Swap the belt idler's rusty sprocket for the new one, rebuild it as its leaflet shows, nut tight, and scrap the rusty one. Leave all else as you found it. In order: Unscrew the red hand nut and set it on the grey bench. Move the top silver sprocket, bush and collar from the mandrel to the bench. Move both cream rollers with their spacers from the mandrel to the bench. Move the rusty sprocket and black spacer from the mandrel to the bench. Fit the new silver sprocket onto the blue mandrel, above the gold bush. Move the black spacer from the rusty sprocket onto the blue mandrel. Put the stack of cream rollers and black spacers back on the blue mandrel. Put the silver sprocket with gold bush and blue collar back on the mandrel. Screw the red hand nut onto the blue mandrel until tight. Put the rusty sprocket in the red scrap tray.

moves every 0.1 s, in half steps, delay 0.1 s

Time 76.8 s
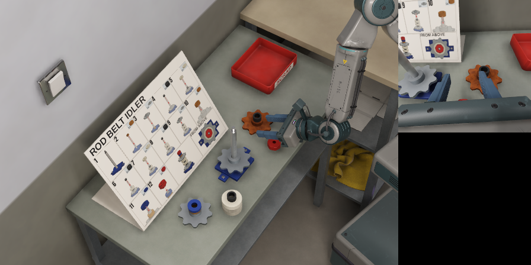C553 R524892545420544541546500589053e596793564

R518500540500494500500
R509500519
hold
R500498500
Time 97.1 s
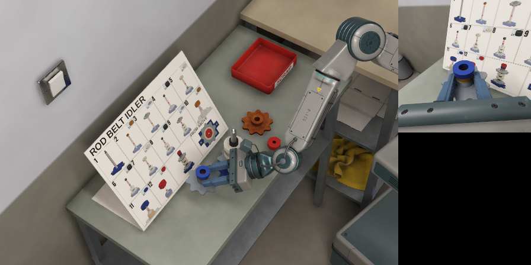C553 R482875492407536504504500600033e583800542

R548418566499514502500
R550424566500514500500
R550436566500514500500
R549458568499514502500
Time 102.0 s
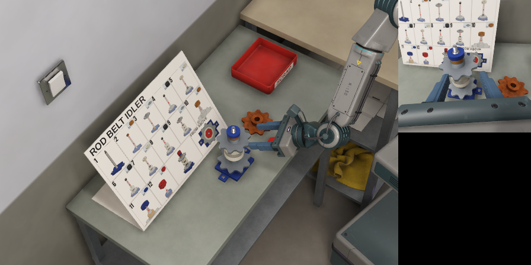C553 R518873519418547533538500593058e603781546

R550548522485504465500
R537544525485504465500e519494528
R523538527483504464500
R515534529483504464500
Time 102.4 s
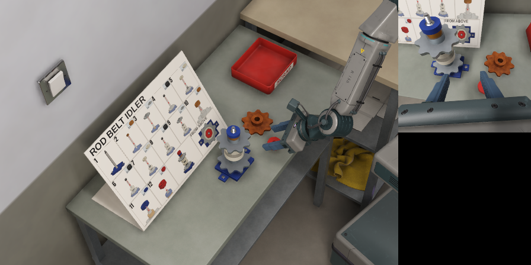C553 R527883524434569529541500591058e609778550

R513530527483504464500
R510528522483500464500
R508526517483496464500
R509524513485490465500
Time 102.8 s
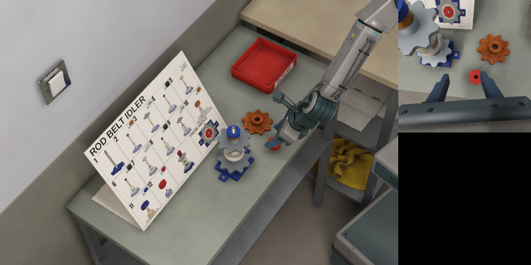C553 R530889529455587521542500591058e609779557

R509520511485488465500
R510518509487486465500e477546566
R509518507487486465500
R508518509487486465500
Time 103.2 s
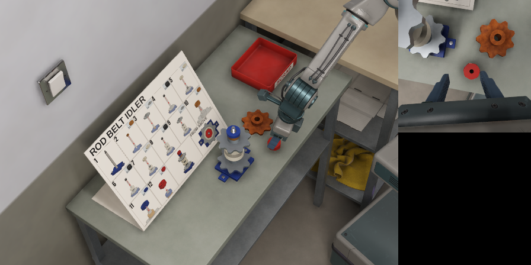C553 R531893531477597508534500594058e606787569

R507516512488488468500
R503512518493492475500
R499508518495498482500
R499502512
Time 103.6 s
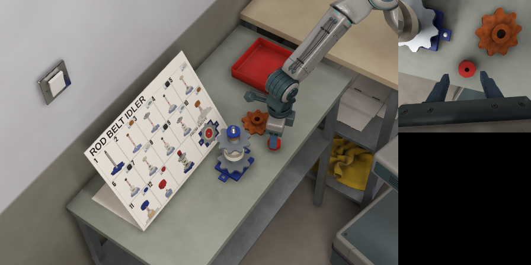C553 R532896534497600500527500596058e600797578

hold
hold
R500500500
R500504500
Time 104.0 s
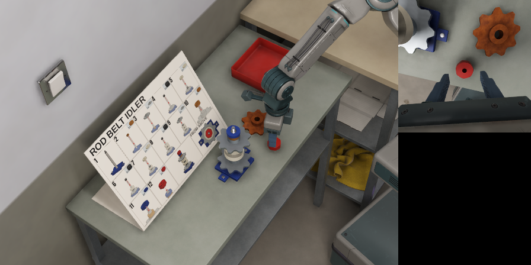C553 R532896535500600500527500596058e599799579

R500514500
R500524500
R500536500
R500542500
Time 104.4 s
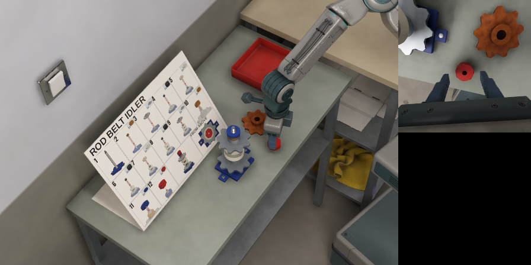C553 R532898535500600500527500596058e598800579

R500538500
R500530500
R502516501
hold
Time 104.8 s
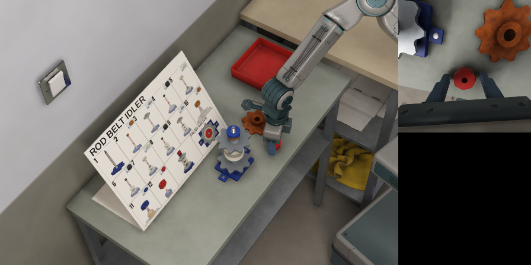C553 R532906535500600500528500596058e595804579

hold
hold
R500500500500500500466
hold
hold
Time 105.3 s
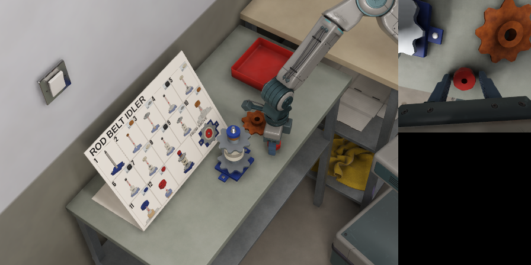C553 R532907535500600500527500596040e595804579

hold
R500496500
R500486500
R498470499
R497448497
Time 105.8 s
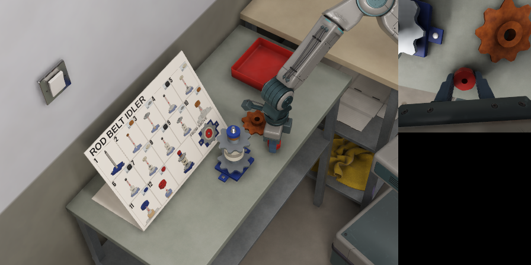C553 R532906535500600500527500596039e595803579

R493428496
R485418494
R476418489
R466418482501498498500e495492482
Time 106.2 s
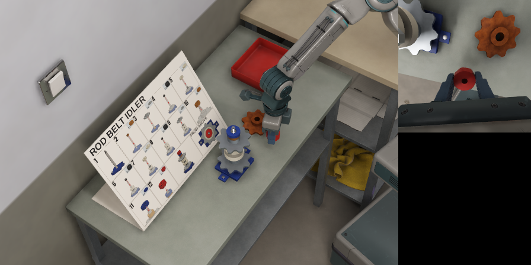C553 R530892535499600500527500596039e599798578

R457418477
R446420470
R439424466500498500500
R429430463
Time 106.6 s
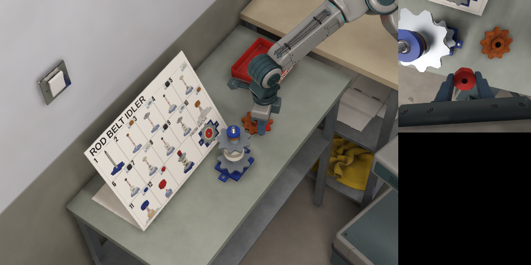C553 R521875530501600500527500596039e596797572

R429438463
R436448467499498502500
R447458473
R466480482
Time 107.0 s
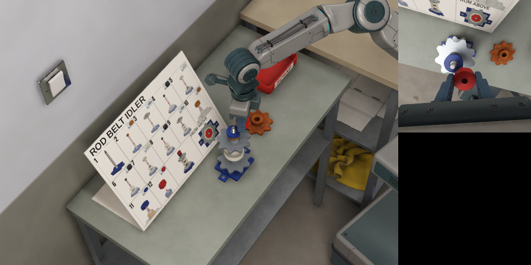C553 R507862522501600500525500597039e587802561

R482500491
R494506498
hold
hold
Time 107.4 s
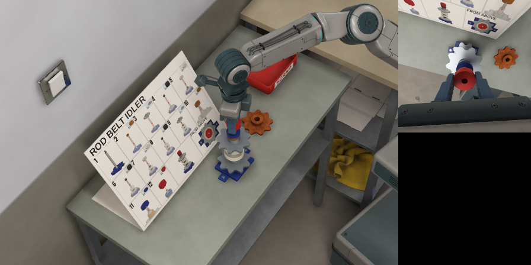C553 R502860520500600500525500597039e583805556

R500500500
R500502500
R500506500
R500510500
R500510500
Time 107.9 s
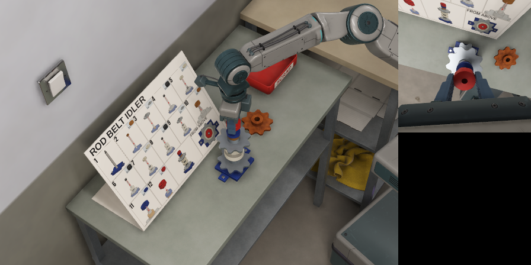C553 R502860520500600500525500597039e583805556

R500510500
R502510499
R502510499
R502510499
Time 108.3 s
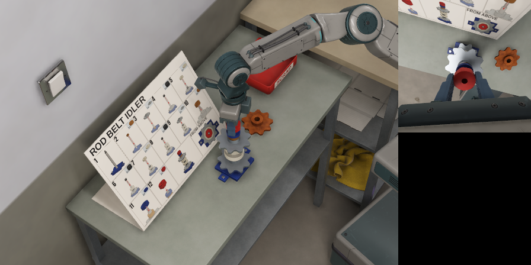C553 R502863520500600500525500597039e583805556

R502498501
hold
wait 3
R502498499
R502498499500516500500
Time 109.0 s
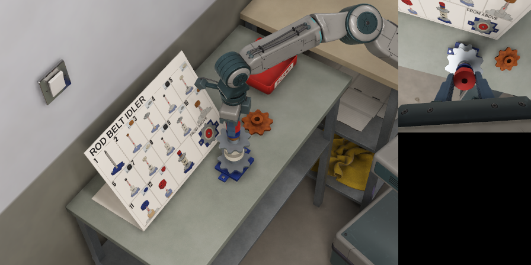C553 R502863520500600500525500597039e583805556

R502498499500560500500
R502498499500598500500
R502498499500614500500
R502498499498616499500
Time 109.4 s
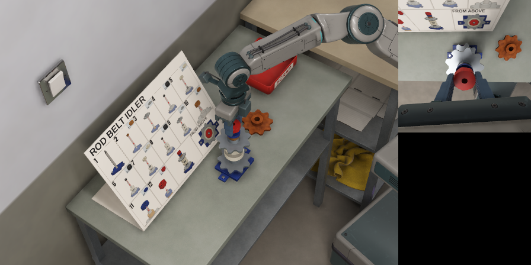C553 R502863520500600500559500581039e584803555

R502498499498616499500
R502498499500606500500
R502498499500578500500e504494493
R504498499500552500500
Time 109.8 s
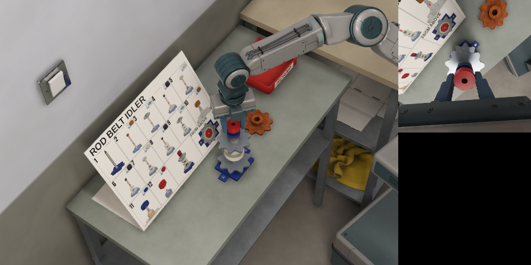C553 R502863520500600500599500515039e585800550

R504498499500542500500
R504498499500540500500
R504498499499540502500
R504498499499550502500
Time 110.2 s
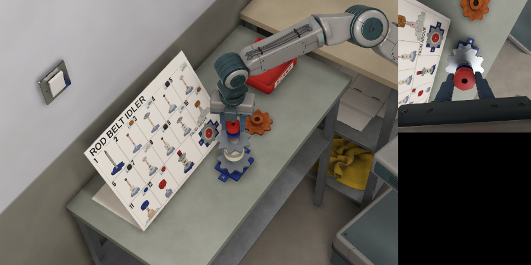C553 R502863520500600500598500481039e585800549

R504498499500578500500
R504498499500604500500
R504498499499616502500
R504498499499618502500
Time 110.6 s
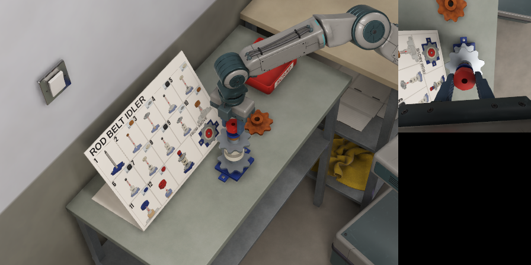C553 R502863520500600500575500434039e586798547

R505498497500618500500
R507498498500616500500
R507498498498616499500
R507498498498618499500
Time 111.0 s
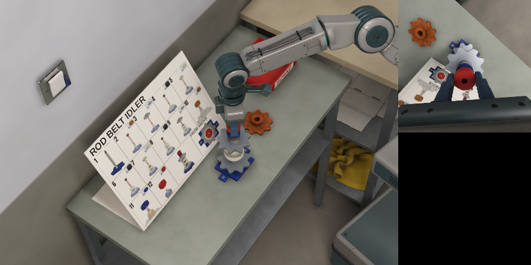C553 R502863520500600500512500401039e587796542

R505498497498618499500e505494483
R505498495498616499500
R505498495498616501500
R505498495498606501500
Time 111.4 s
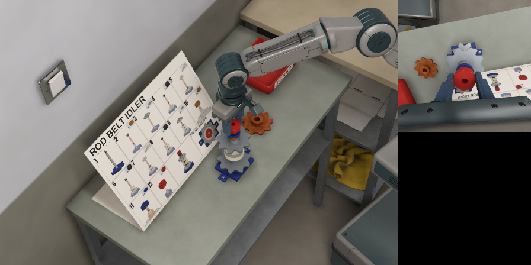C553 R502864520500600501435500424039e588794538

R505496495498578501500
R505496495498552501500
R504496495498540501500
R504496495499540502500
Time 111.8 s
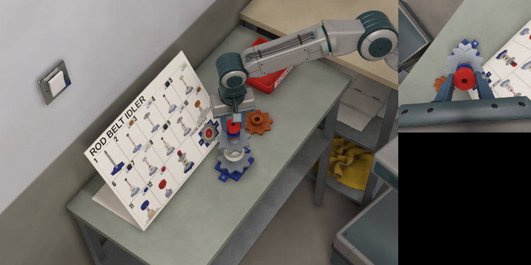C553 R502864520500600500401501483039e588794534

R504496495499540502500
R504496495499550502500
R504496495499578502500
R504496495499604502500
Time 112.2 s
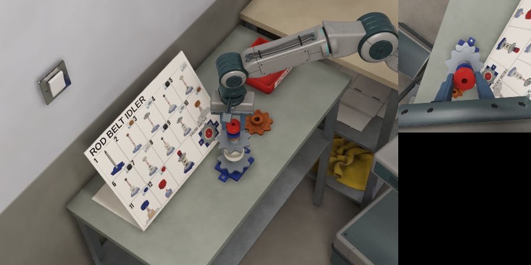C553 R502864520501600500401501514039e588793533

R504496495499614502500
R504496495499600502500
R504496495499558502500
hold
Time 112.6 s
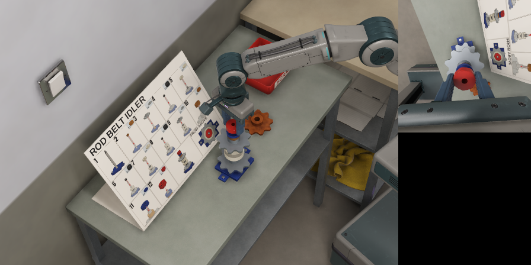C553 R502864520501600500436500577039e589793528

hold
R502498501500500500500
hold
hold
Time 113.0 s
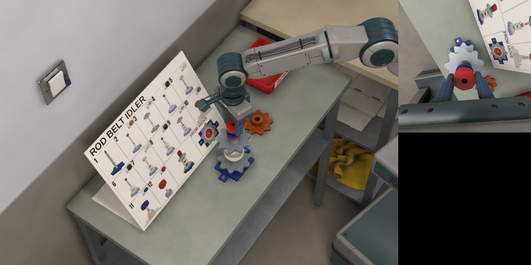C553 R502864520501600500443500582039e589793528

R502498499
R502498501
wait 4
R501498498499454502516
R501498496499408502500
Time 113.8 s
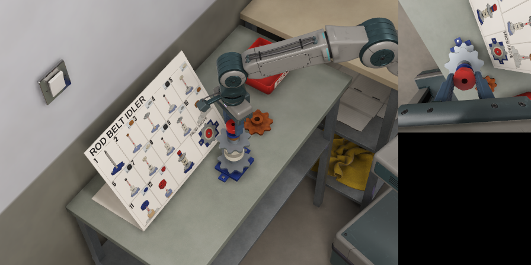C553 R502864520501600500441500580039e589793528

R503496497500386500500
R501498498502384501500
R500500500500384500500
R500500500500384500500
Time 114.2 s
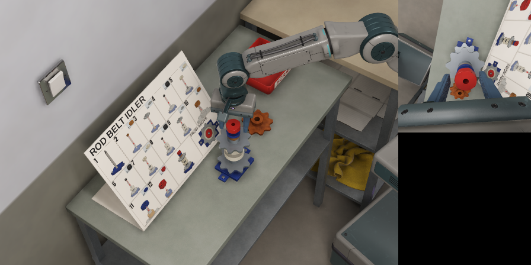C553 R502863520500600500401500512055e589793532

R499500502500384500500
R500500500500384500500
R502500501502384501500
R502500501502384501500
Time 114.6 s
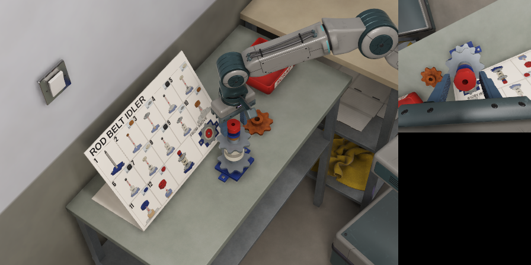C553 R502863520500600500424500435055e588794536

R501500498501384498500
R500500500501386498500e492512527
R499500502500386500500
R501498502500384500500
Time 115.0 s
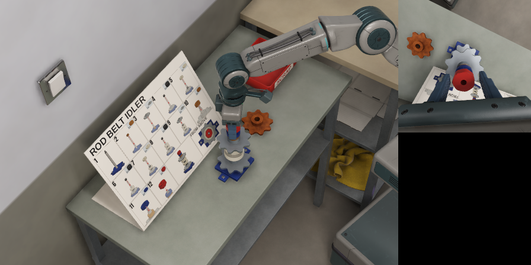C553 R502864520500600500497500400055e587795541

R500500500500384500500
R500502500502384501500
R499500502502386501500
R502498501500386500500
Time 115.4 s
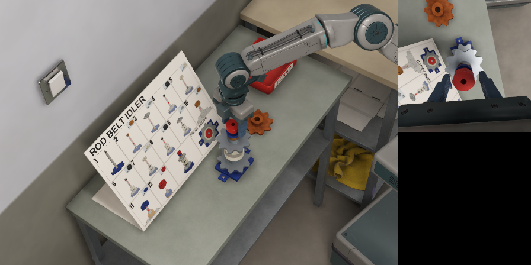C553 R502863520500600500573500431055e587797545

R500500500500384500500
R500502500500384500500
R500500500502384499500e492518523
R500500500502384501500
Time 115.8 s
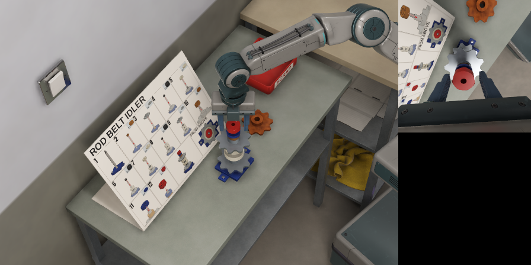C553 R502863520500600500600500507055e586799549

R500500500500384500500
R502500501500386500500
R500500500500386500500
R500500500500392500500
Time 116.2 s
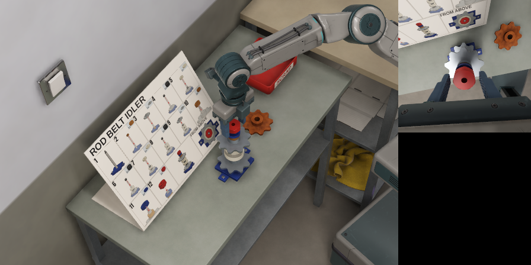C553 R502863520500600500562500579055e584802554

R500500500500430500500
hold
R502500501500496500500
hold
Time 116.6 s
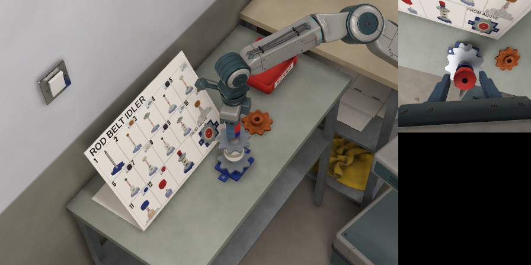C553 R502863520500600500525500597055e583804556

R500498500500508500470
R500498500500546500500
R500500500500588500500e503492488
R500500500500612500500
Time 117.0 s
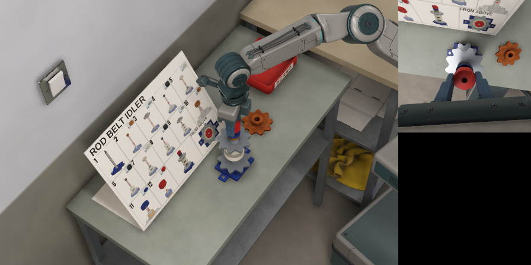C553 R502863520500600500537500593039e584803555

R500500500500616500500
R502500501500616500500
R501500502500616500500
R501500502500616500500
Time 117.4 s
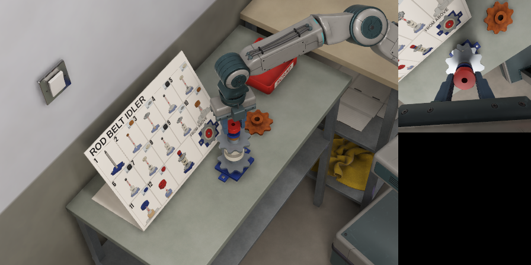C553 R502863519500600500596500527039e585801551

R503500503500616500500
R504500501500616500500e506490487
R504500501500616500500
R506500502499616502500
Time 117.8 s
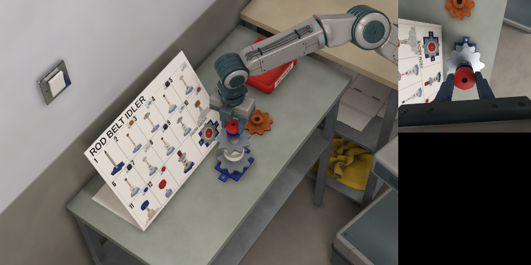C553 R502864520500600500585500447039e586798547

R506500502500616500500
R506500502500616500500
R506500500500616500500
R506498500500616500500
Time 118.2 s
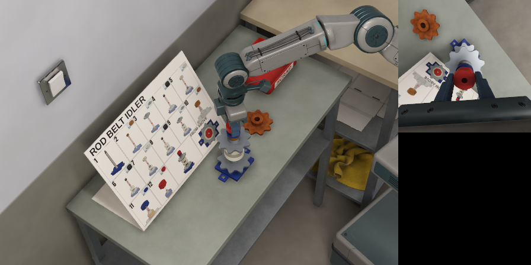C553 R501864520500600500517500402039e587796543

R506498500500616500500
R507498498498614499500
R507498496498610499500
R507498496498584499500
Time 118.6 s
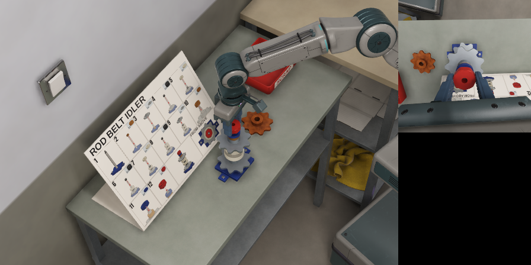C553 R502864520500600500447500415039e588795538

R505498495498556499500
R505498495498542499500
R506498493498538499500
R506498493498536501500
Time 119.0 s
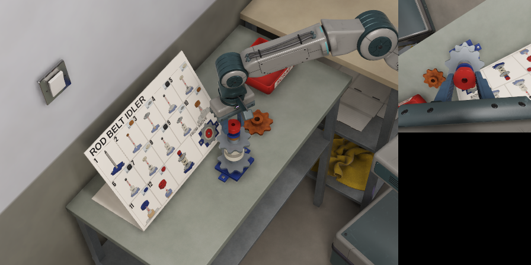C553 R502864520500600500412500453039e588794535

R506498493498542501500
R506498493498568501500
R504498493498596501500
R504498493498612501500e504496485
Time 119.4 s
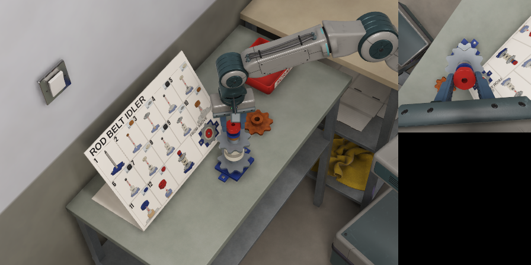C553 R502864520500600501400500493039e588793533

R504498493498616501500e504496485
R502498492499614502500e505494481
R502498494499606502500e506494479
R502498494499570502500
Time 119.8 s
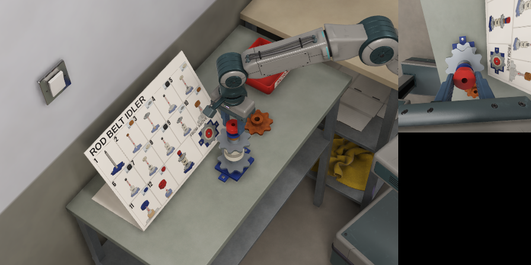C553 R502864520501600500427500568039e589793530

R502498494499528502500
hold
R501498496
R501498498500500500500
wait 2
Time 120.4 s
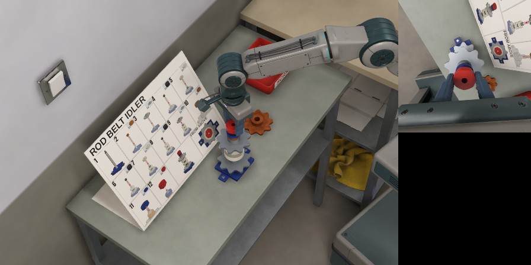C553 R502864520501600500444500583039e589793528

hold
R500500500500500500500
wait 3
R500500500500490500515
R501498498499452502500
R501498496499410502500
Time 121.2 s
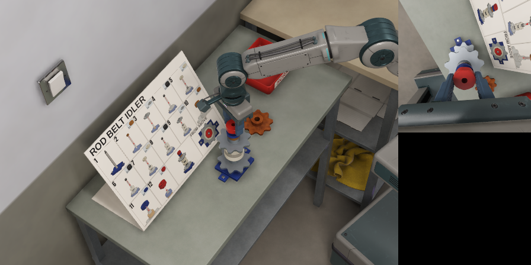C553 R502864520501600500439501579052e589793528

R501498496500388500500
R501500498500384500500
R500502500500384500500
R502500501500384500500
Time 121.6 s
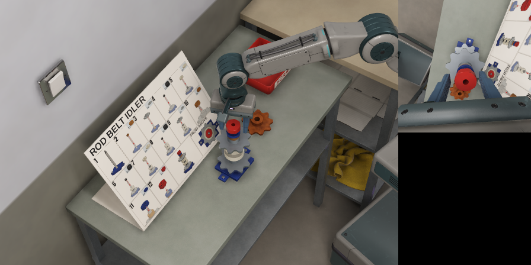C553 R502864520500600500401500512054e589793532

R500500500502384501500
R500500500502384501500
R501500502500386500500
R502500501501386498500
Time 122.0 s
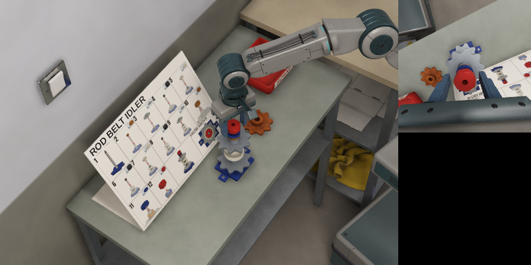C553 R502864520500600500418500443054e589793536

R500500500501384498500
R500498500500384500500e494510527
R499500502500384500500
R499500502502386501500
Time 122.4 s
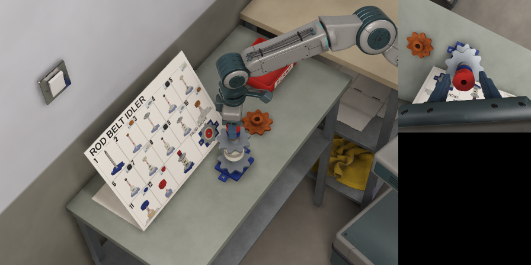C553 R502864520500600500498500400054e588795541

R501500498502384501500
R502500499500384500500
R501500502501384498500
R499500502501386498500
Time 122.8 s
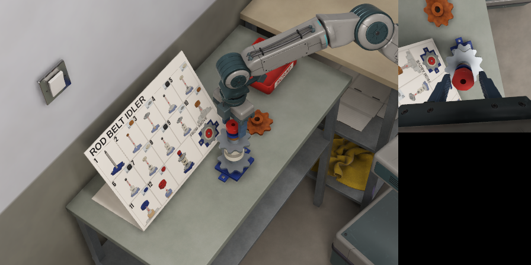C553 R502864520500600500573500431054e587797545

R500500500500386500500
R500500500500384500500e495514526
R500500500500384500500
R500500500500384500500
